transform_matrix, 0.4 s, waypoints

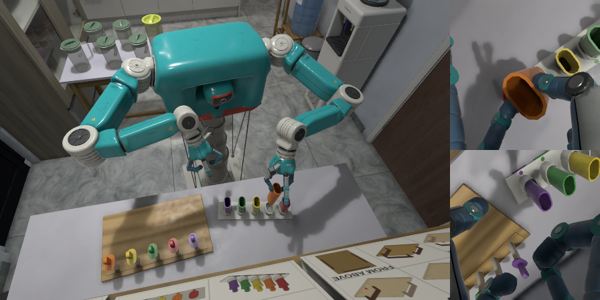R 382 -110 994, 39 18 -90, 92 1 40, 57, tips 0 -50 123, 19 0 91, 0 20 123, -19 0 91. L 511 102 980, 44 -24 -86, -20 -97 17, 21, tips 0 18 123, 83 0 119, 0 -16 123, -75 0 122. Base. Camera 810 -175 1732, -55 16 -82, 28 96 0
right matrix: -0.082 0.918 0.387 0.382 0.983 0.012 0.181 -0.110 0.162 0.395 -0.904 0.994; gripper: 0.057; thumb: 0.000 -0.050 0.123; index: 0.019 0.000 0.091; middle: 0.000 0.020 0.123; ring: -0.019 0.000 0.091
left matrix: 0.875 -0.201 0.441 0.511 -0.101 -0.966 -0.240 0.102 0.474 0.165 -0.865 0.980; gripper: 0.021; thumb: 0.000 0.018 0.123; index: 0.083 0.000 0.119; middle: 0.000 -0.016 0.123; ring: -0.075 0.000 0.122
base: 0.000 0.000 0.000

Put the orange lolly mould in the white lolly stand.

right matrix: -0.083 0.919 0.384 0.381 0.983 0.013 0.182 -0.109 0.162 0.393 -0.905 0.994
left matrix: 0.872 -0.285 0.398 0.513 -0.243 -0.958 -0.153 0.099 0.425 0.037 -0.904 0.964; gripper: 0.007; thumb: 0.000 0.006 0.117; index: 0.082 0.000 0.119; middle: 0.000 0.002 0.113
